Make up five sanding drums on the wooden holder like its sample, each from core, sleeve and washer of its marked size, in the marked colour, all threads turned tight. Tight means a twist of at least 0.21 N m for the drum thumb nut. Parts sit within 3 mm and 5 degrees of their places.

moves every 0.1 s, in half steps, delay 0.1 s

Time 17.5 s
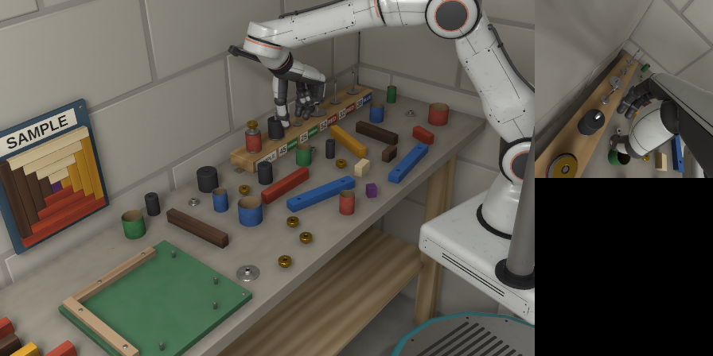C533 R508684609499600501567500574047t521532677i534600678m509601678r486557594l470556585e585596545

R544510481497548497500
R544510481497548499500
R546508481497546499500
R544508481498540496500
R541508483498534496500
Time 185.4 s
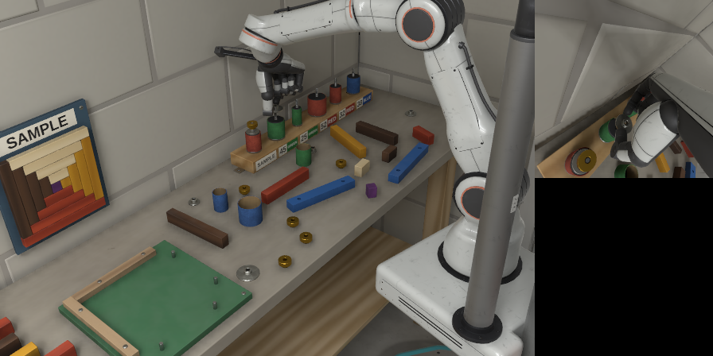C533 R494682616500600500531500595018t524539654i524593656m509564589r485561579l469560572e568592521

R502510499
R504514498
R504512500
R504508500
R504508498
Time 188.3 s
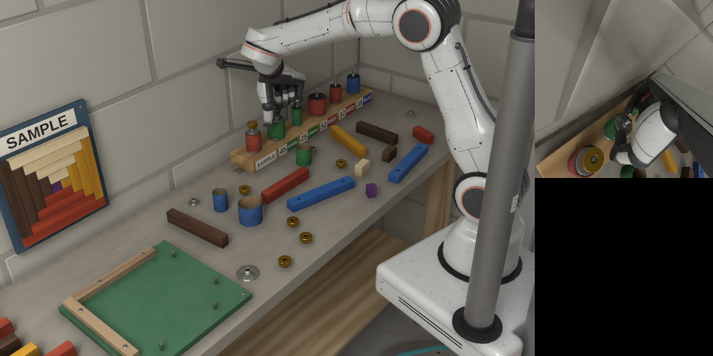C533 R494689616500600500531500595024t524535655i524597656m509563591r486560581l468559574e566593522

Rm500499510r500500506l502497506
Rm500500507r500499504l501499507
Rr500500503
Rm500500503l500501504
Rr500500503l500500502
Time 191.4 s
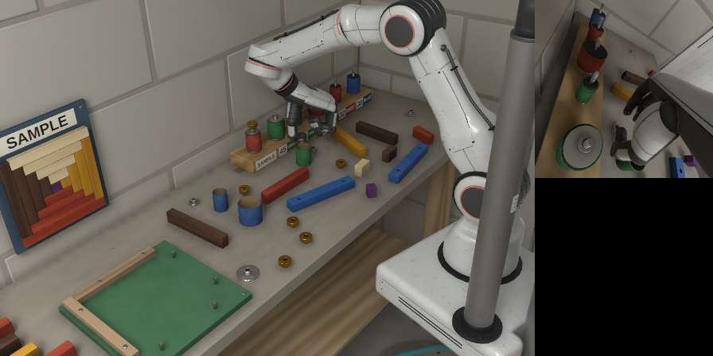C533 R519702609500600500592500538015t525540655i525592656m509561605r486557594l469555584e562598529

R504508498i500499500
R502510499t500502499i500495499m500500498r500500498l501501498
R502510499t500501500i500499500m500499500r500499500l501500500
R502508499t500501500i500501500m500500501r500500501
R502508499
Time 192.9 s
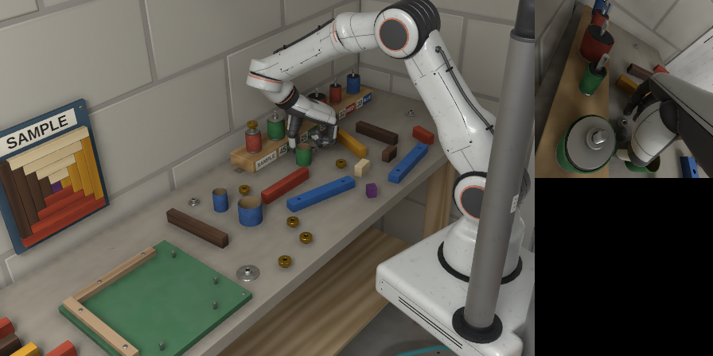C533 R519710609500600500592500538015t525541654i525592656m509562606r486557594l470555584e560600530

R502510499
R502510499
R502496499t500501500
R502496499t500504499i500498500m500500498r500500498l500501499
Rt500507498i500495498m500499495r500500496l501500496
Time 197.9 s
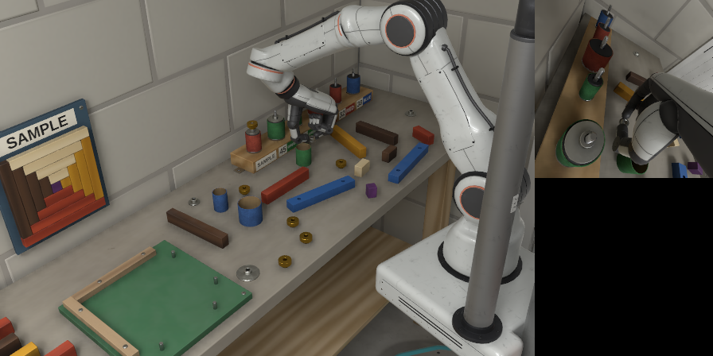C533 R518702610500600500589500546005t524548655i525583656m509564589r485561579l468559572e563597528

R493448531500460500500
R491446536503456501500
R491448541503454501500
R494450542501454502500
R492452542501454502500
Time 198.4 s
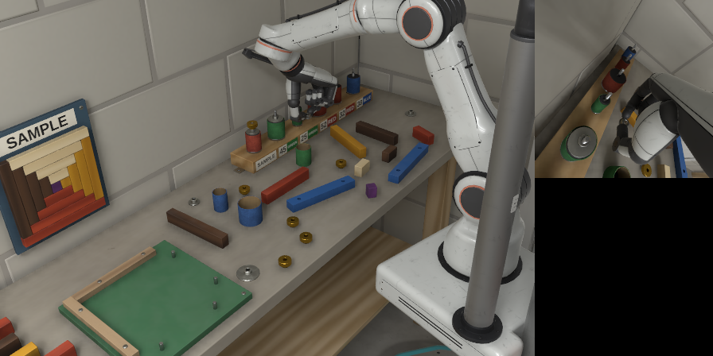C533 R516689619501600499566500575005t524548655i525583656m509564589r485561579l468559572e570592524

R491456541503460501500
R491462541503468503500
R492470538502476504500
R495488528501482502500
R495504519503488501500
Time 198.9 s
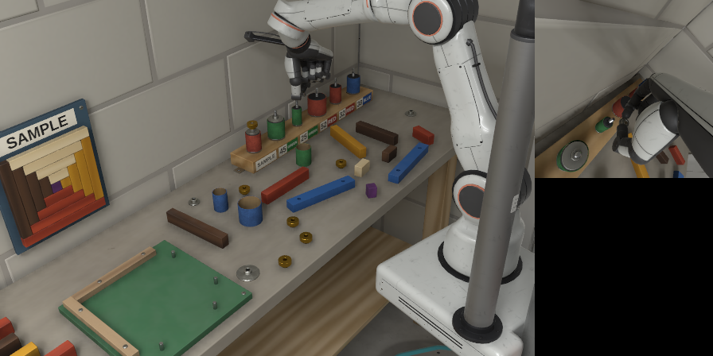C533 R513678631501600499536501593005t524548655i525583656m509564589r485561579l468559572e574591524

R499506509
hold
hold
hold
R500498500
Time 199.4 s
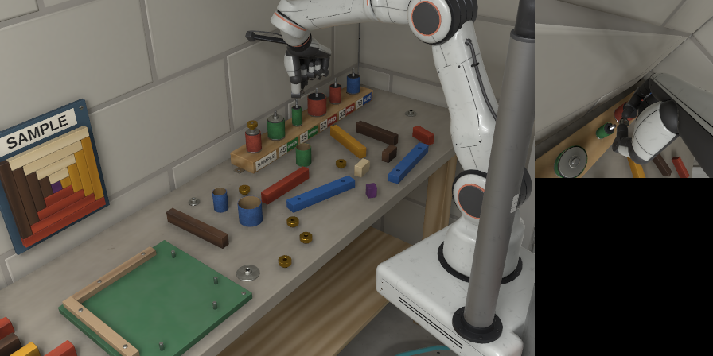C533 R513679633500600500531500595005t524548655i525583656m509564589r485561579l468559572e574591524

R497500499
R495502498
R492502497
R492502497
R495504498
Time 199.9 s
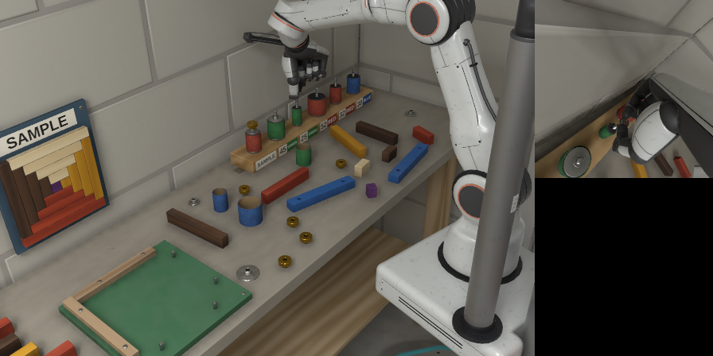C533 R511679633500600500531500595005t524548655i525583656m509564589r485561579l468559572e573592525

R499506498
R502508499
R502508499
R502508499
R502508499
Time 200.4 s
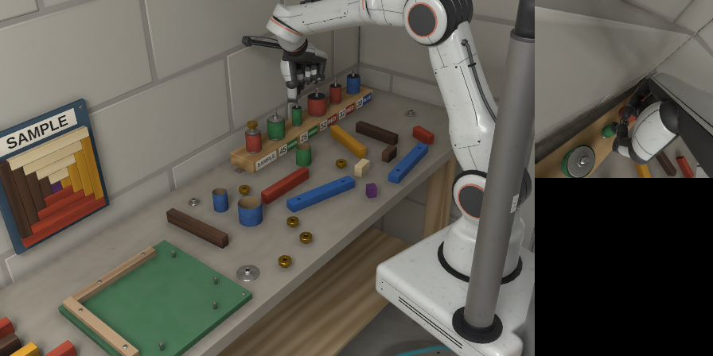C533 R510682633500600500531500595005t524548655i525583656m509564589r485561579l468559572e572592525

R502508499
R502512499
R502514499
R502494499
hold
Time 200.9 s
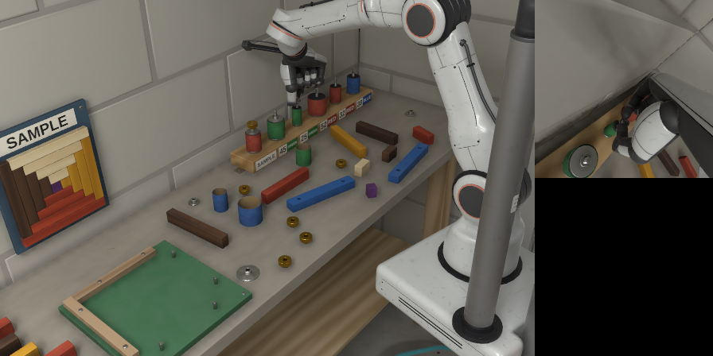C533 R510684633500600500531500595004t525548654i526583656m509564589r485561579l468559572e572593526

hold
hold
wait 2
R504500498
R504502498
R502504499
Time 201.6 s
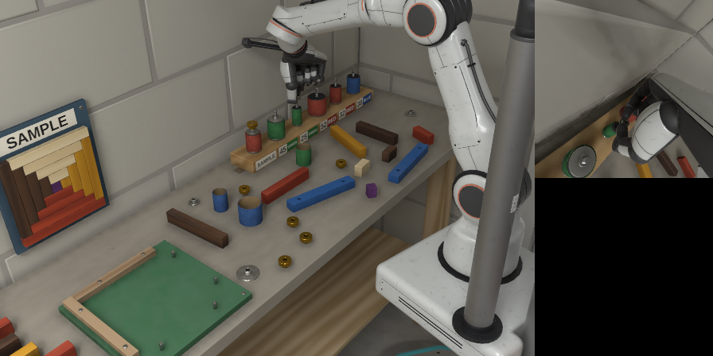C533 R510683633500600500531500595004t525548654i526583656m509564589r485561579l468559572e572592526

R502506499
R502506499
R502504499
R503504501
R504506500
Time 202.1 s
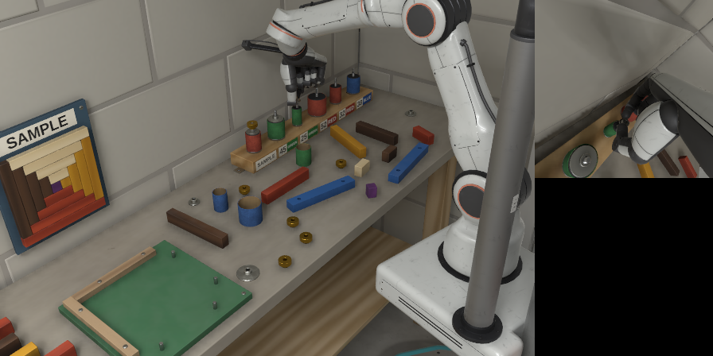C533 R510684633500600500531500595004t525548654i526583656m509564589r485561579l468559572e572593526

R504506498
hold
R503502501
R503502501
R502502499
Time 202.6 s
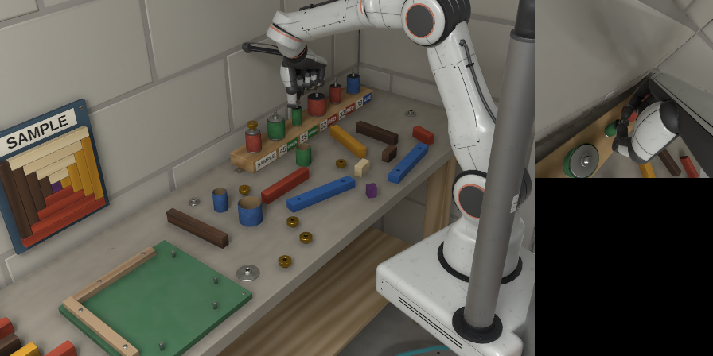C533 R510686633500600500530500595004t525548655i526582656m509564589r485561579l468559572e571593526

R504502498t499505498i501496498m500500501r500500501l501500501
R504502498t499504499i501497499m500499503r500499503l501499503
R503502501m500499505r500498505l501498504
R503504501
R502504499m500499504r500499503l501499503
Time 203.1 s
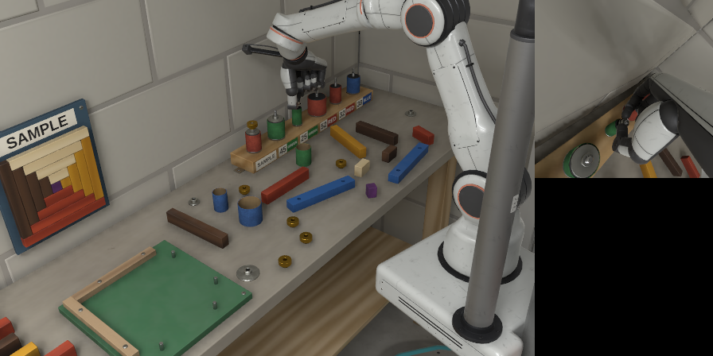C533 R510687633500600500531500595003t525548655i526582656m509563592r486560582l469558575e571593526

R502504499i500498499
R502504499r500500502
R502504499t500504498
R504504498
R504504500
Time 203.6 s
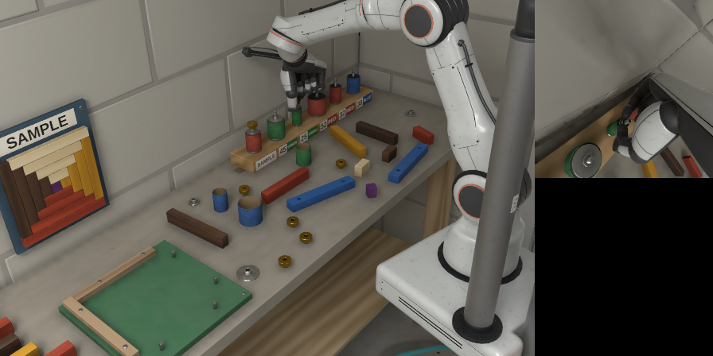C533 R510689633500600500531500595003t524548655i526582656m509562596r486559586l469557578e571593527

R503504501
hold
R504504498
R503506501
R502506499
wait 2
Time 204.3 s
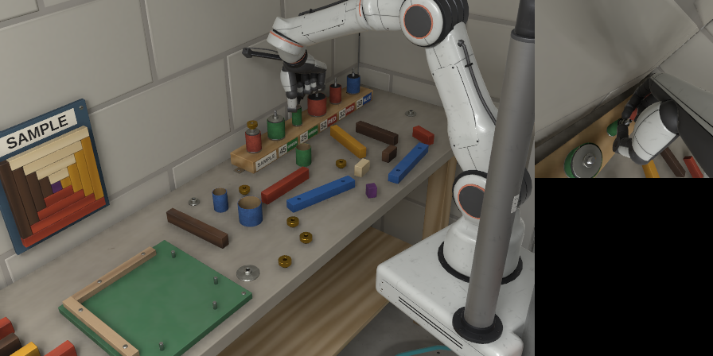C533 R510689633500600501530499595003t524547654i526582656m509562596r486559586l469557578e571593527

R503506497
R504504498
R504502500
R504502498
hold
R503500497
hold
R502498499
hold
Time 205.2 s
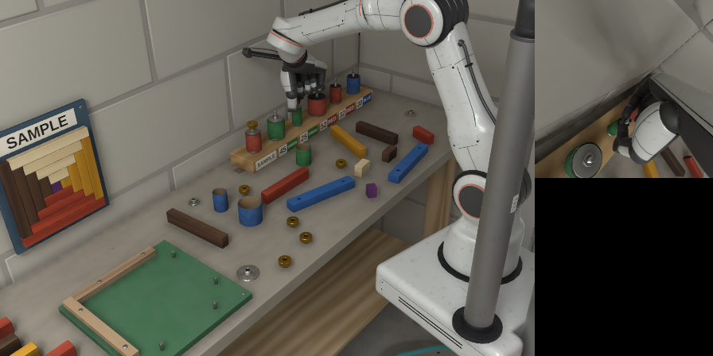C533 R510689633500600500530499595003t524548654i526583656m509562596r486559586l469557578e571593527

R500500500
hold
R502502499
R500504500
hold
R503502501
R503500503
R503500501
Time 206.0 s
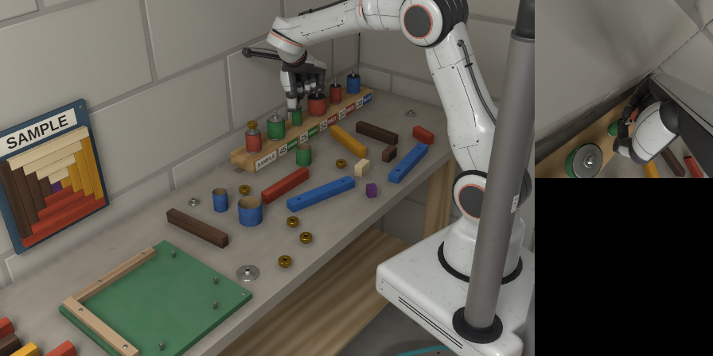C533 R509689633500600500531500595003t524548654i526582656m509562596r486559586l469557578e571593527

R502502499
R501504497
hold
R502506499
R504504500
R506502500
R507502501
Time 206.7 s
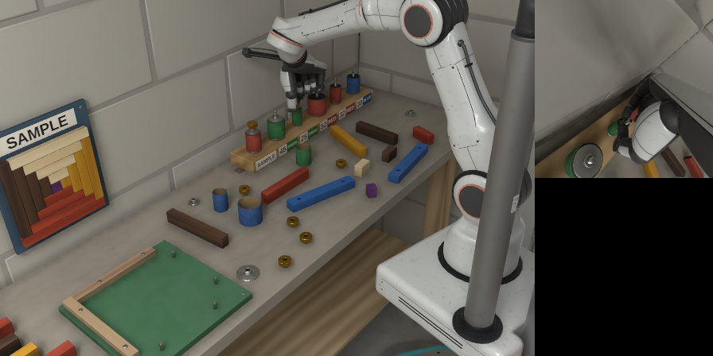C533 R509689633500600500530499595003t524548654i526582656m509562596r486559586l469557578e571593527

R507500501
R506498498
R505500496
R503502497
R504504498
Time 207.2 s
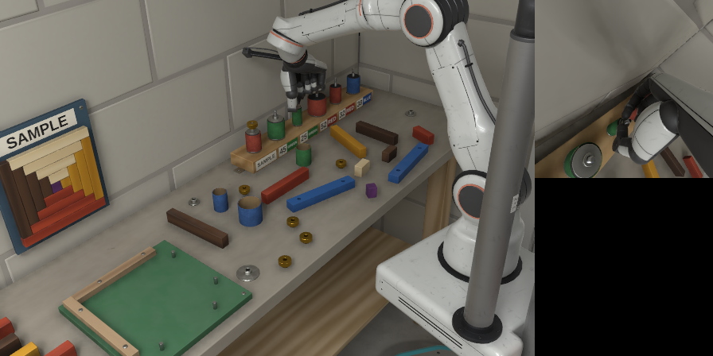C533 R510689633500600500530499595003t525548654i526583656m509562596r486559586l469557578e571593527

R504506498
hold
R506504498
R507502495
hold
R505500496
R503500497
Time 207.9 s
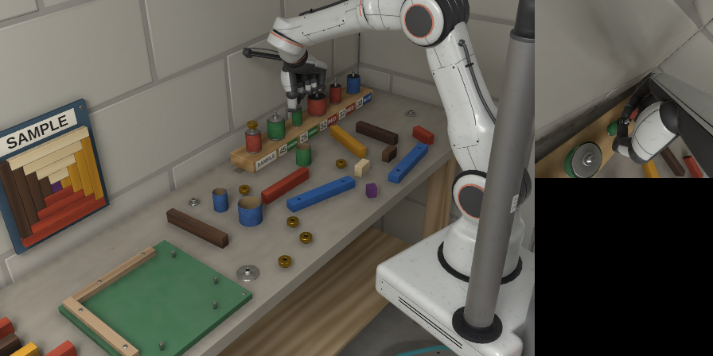C533 R510689633500600501530499595003t525548654i526583656m509562596r486559586l469557578e571593526

hold
R504504498
hold
R502506499
R501506497
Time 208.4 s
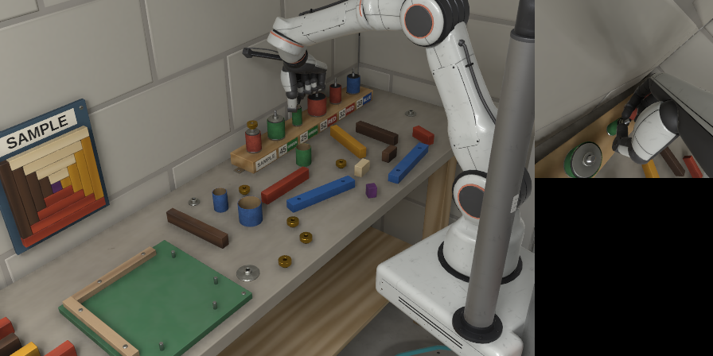C533 R510689633500600501530499595003t525548654i526583656m509562596r486559586l469557578e571593527

R500504496
R499502498
R499502498
R498500496
R497500499
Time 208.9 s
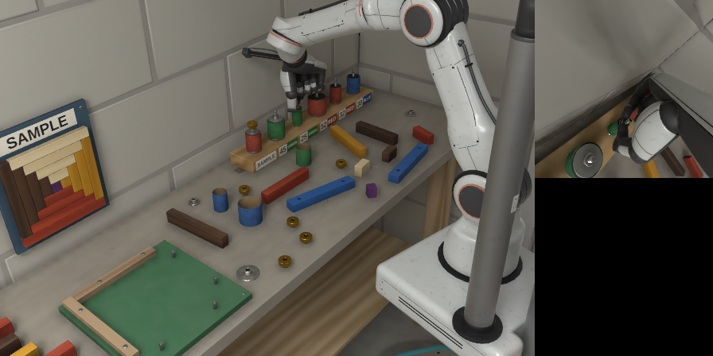C533 R509689633500600500531500595003t524548654i526583656m509562596r486559586l469557578e571593527

R498500501
R499496503
R499498503
R501500502
R500502500t502504499m500500501
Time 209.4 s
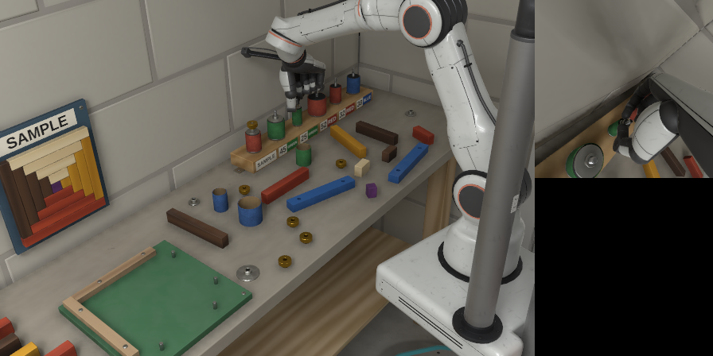C533 R509689633500600500531500595003t524548654i526583657m509562596r486559586l469557578e570593527

R500504500
R502504499
R502506499
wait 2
R502504499
R503502503
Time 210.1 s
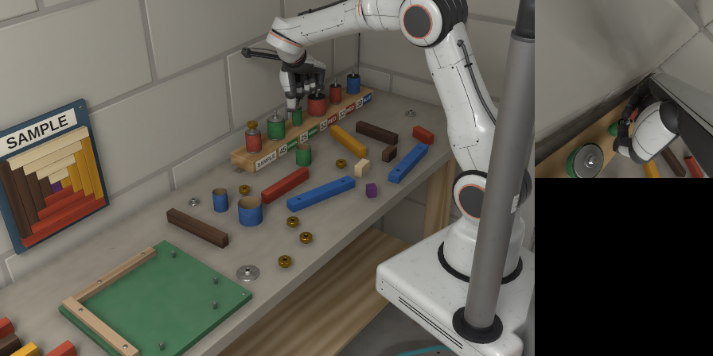C533 R509689633500600500530499595003t524548654i526583656m509562597r486559586l469557578e570593527

R504502505
R503500503
R505498502
R504500500
R504502498
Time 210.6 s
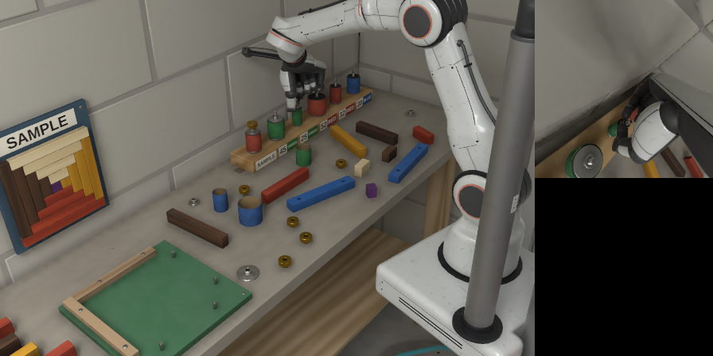C533 R509689633500600500531500595003t525548655i526582656m509562597r486559586l469557578e570593527

hold
R504504500
hold
hold
R507502501
R506502500
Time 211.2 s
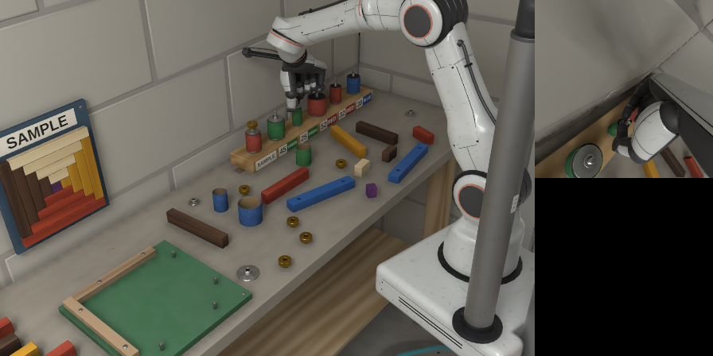C533 R509689633500600500530500595003t525548655i526583656m509562597r486559586l469557578e571593527

R504502498
R504504498
R504506498
hold
R506502500
R509502501
R511502500
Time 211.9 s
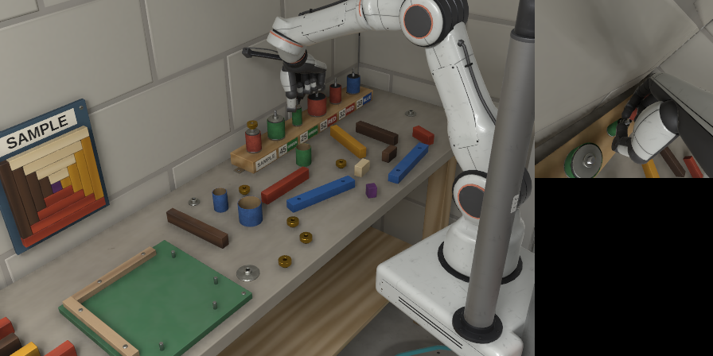C533 R510689633500600500530500595003t526548654i526583656m509562597r486559586l469557578e571593527

R510500498
R504500498t498504499
R502502499
R504504498
R504504498
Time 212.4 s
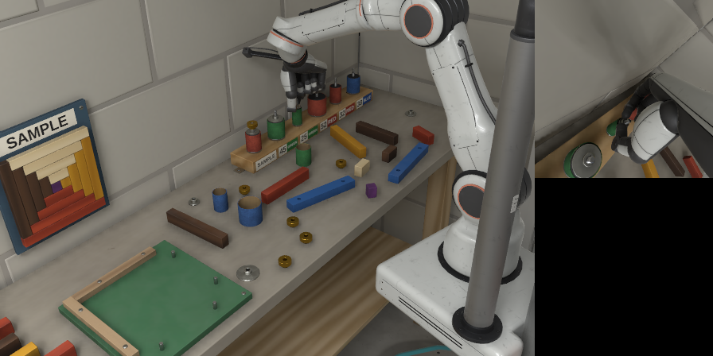C533 R510689633500600500531500595003t526548655i526583656m509562597r486559586l469557578e571593527

R504506498
R506504498
R507502495
R507502497
R507500497
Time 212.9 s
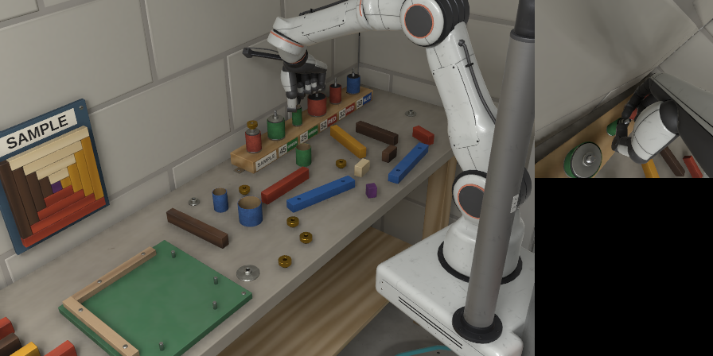C533 R510689633500600500530499595003t526549655i526583656m509562597r486559586l469557578e571593526

R505500496
R502502495
R501504497
hold
R503506497
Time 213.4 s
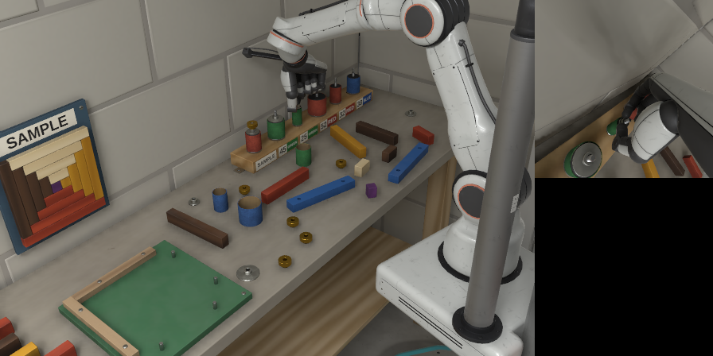C533 R510689633500600500531499595002t526549655i526583656m509562597r486559586l469557578e571593526

hold
R501504497
R500502496
hold
R498500496
R497500499
hold
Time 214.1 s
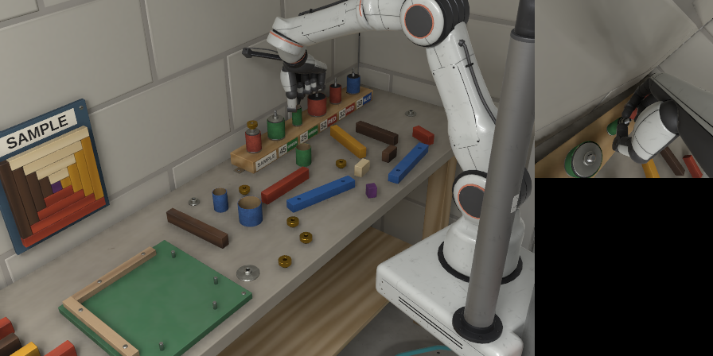C533 R509689632500600500531500595002t525549655i526584657m509562597r486559586l469557578e571593526

R497496499
R497498499
R498502501i501495498
R500504500
R499504498
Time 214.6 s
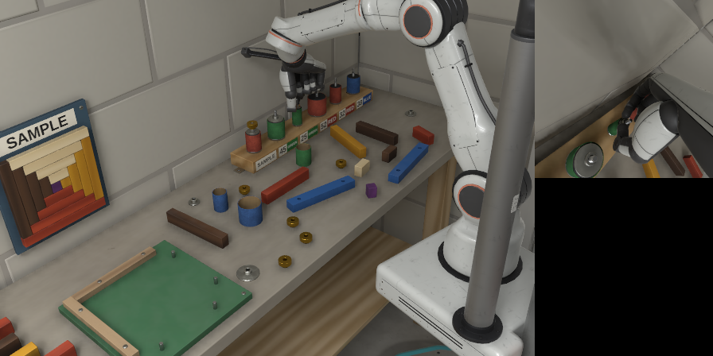C533 R509689633500600500531500595002t524549655i526584657m509562597r486559586l469557578e570593527

Rm500500499r500500499
R501506497
hold
R501504497
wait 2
R500502500
hold
R501500502
R501498502
R500498504
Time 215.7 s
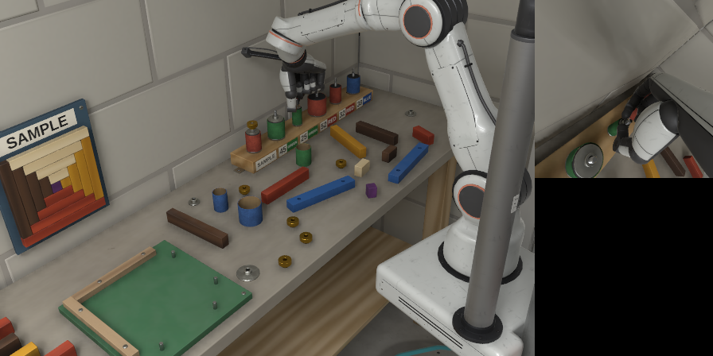C533 R509689633500600500531500595003t524548655i526583657m509562596r486559585l469557578e570593527

R501500502
R502502499
R503504497
hold
R502504499
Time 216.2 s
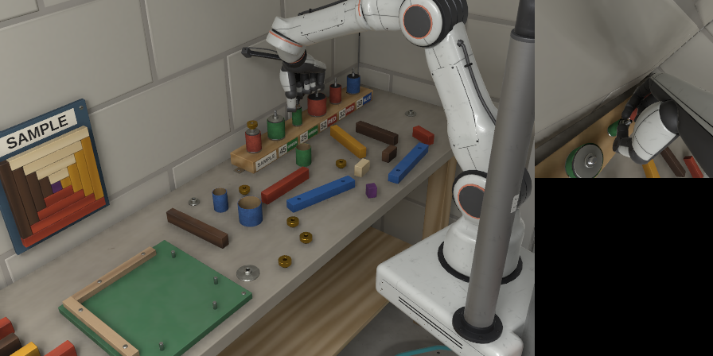C533 R509689633500600500530500595003t524548655i526583657m509562596r486559585l469557578e570593527

R503504501
R505502502
Ri500497499m500500501r500499501
R508500503
R504498500
R504500498
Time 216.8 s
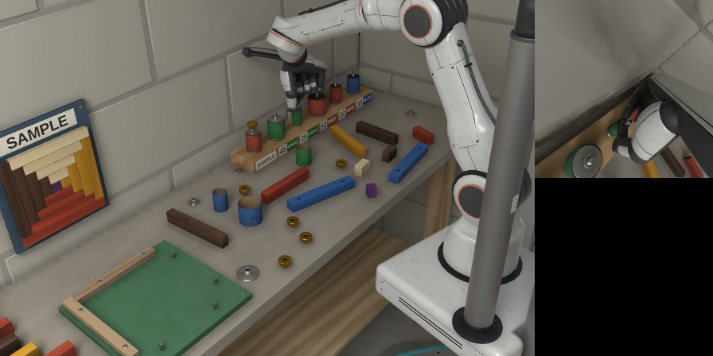C533 R509689633500600500531500595003t525547655i526582657m510562597r486558586l469557578e571593527

R502502499
R502504499
hold
R504504498
R506502500
R508502499
R507500497
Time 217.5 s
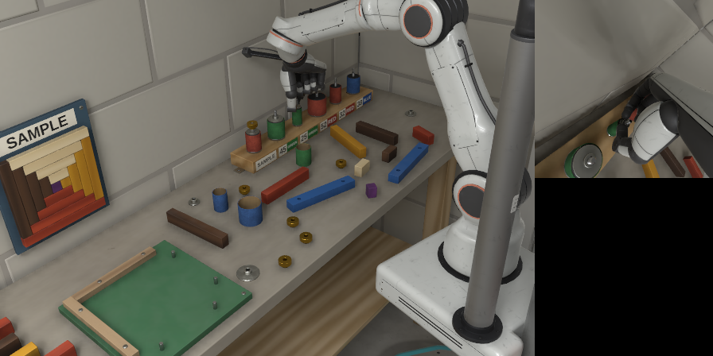C533 R509689633500600500530500595003t525548655i526582657m510562597r486558586l469557578e571593527

R506498498
R504500500
R503502501
hold
R502504499
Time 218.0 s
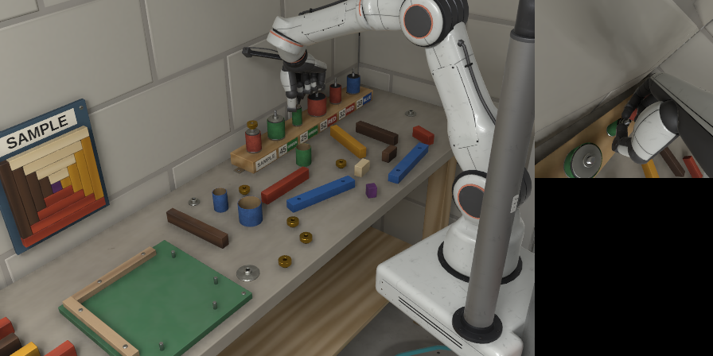C533 R510689633500600500531500595003t525548655i526582657m510562597r486558586l469557578e571593527

hold
R504504500
R504502500
R504502498
R504500498
R504498500
hold
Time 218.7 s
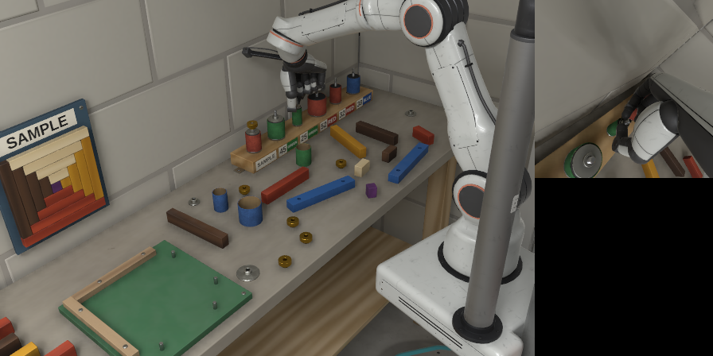C533 R510689633500600500531500595003t525548655i526582657m510562597r486558586l469557578e571593527

R504498498
R502496499
R503498501
R503502501
R502504499t499504498i501497498
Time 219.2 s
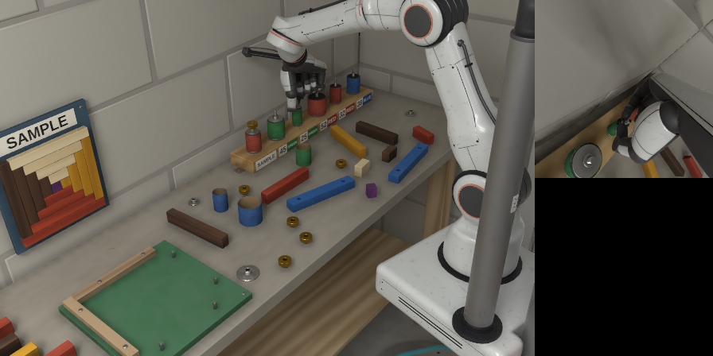C533 R510689633500600500531500595003t525548655i525582657m510562597r486558586l469557578e571593527

R502506499
hold
hold
R504502500
R504502498
hold
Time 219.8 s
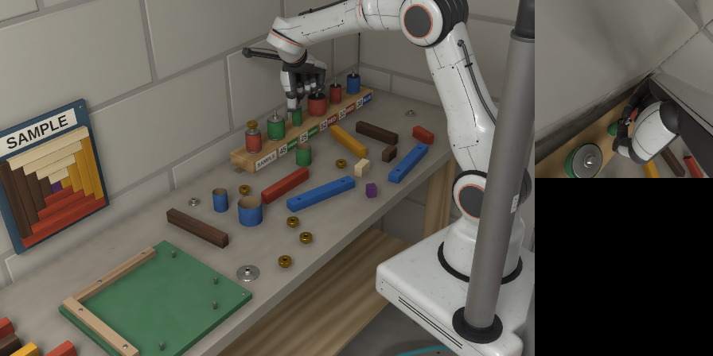C533 R509689633500600500531500595003t525548654i526582656m510562597r486558586l469557578e571593527

R504504498
hold
hold
R502498499
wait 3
Rt500502499i500498499
Rt500501500i500499500
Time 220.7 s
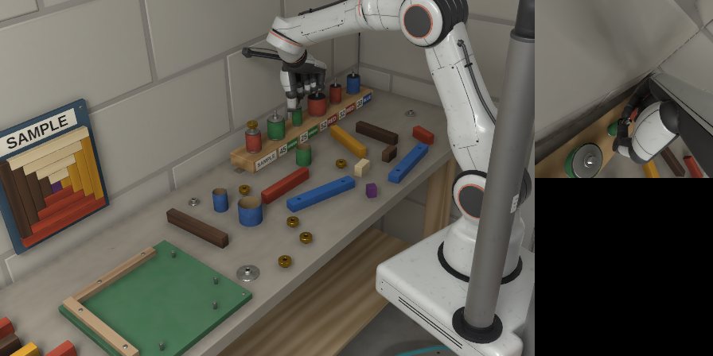C533 R509689633500600500531500595003t524548654i526583656m510562597r486558586l469557578e571593527

Rt500499500i500501500
Rt500498500i500502500
Rt500497500i500503500
hold
Rt500498500
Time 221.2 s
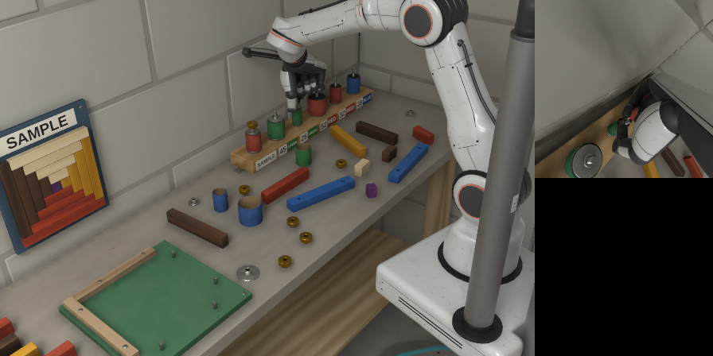C533 R510689633500600500531500595006t524546654i526585656m510562597r486558586l469557578e571593527

Rt500498500i500501500
hold
Rt500499500
hold
Rt500501500i499501500m500500502r500500502l500499502
Rt500502500m500500505r500500503
R502494499t500498500i499505500m499500506l500500502
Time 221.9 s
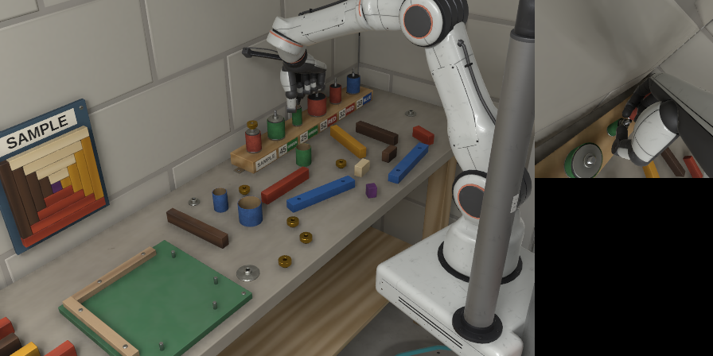C533 R509689633500600500531500595009t524544654i525587656m510562598r486558587l469556579e571593527

R504480498t500492500i499510500m499500503r500500503l501500502
R512468502500502500500t499490501i499510500m499500503r500500503l501500502
R531462507500506500500m500500503r500500503l501500502
R554466514498510501500r500500503l500500503
R576478520498516501500t500499500r500499502
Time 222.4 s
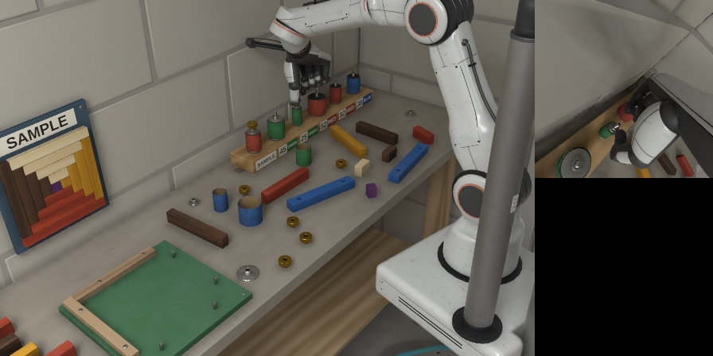C533 R514682634500600500534500594023t524535655i524598657m509561605r486558592l470556582e573592526

R593490526500522500500
R600502527500526500500l501499501
R600508527499528498500
R600512527499530498500
R598512526501532497500
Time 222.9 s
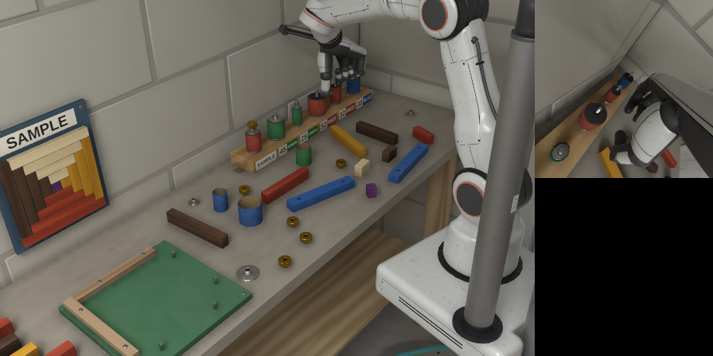C533 R540682642499600499554501584024t524535655i524598657m509562605r486557594l470555585e579590526

R596512527501532497500
R598514526501534497500
R600514527499534498500
R596516527499532498500
R600518527501530497500
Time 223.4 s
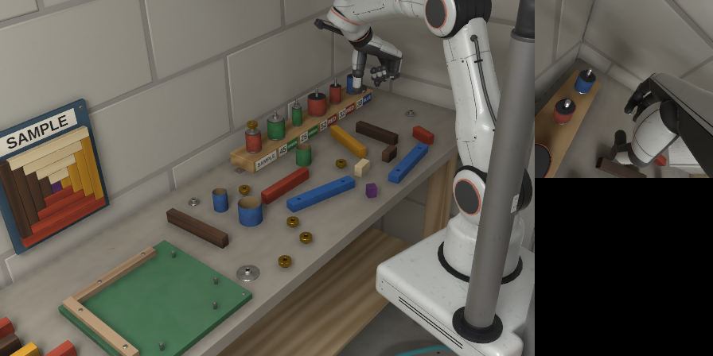C533 R566686649499600499577502563024t524535655i524598657m509562606r486557594l470555585e583592532

R597524524501528497500
R590530523501526497500
R578536521501522497500
R561542516501516497500
R541540509501510497500
